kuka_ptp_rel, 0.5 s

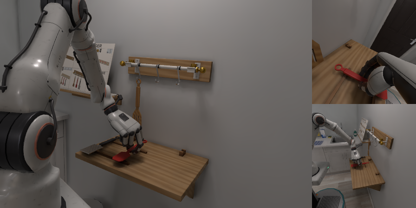R joints -39 29 109 155 -70 -11, 560 213 47, 20 5 -98, 23 -97 -1, 16, tips 21 48 176, 34 86 178, 9 86 178, -14 60 82, -30 58 75. Torso joints 574. Base. Camera -42 -453 448, 73 65 -20, 67 -74 7

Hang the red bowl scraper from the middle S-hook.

PTP_REL {A1 -2.86, A2 -17.36, A3 10.36, A4 -6.35, A5 -2.81, A6 10.09}
GRIP(1.7)
SET_thumb({thumb_x -0.2, thumb_y 1.1, thumb_z -1.0})
SET_ring({ring_x 0.2, ring_y 0.9, ring_z -2.6})
SET_little({little_x -0.3, little_y 0.5, little_z -1.2})
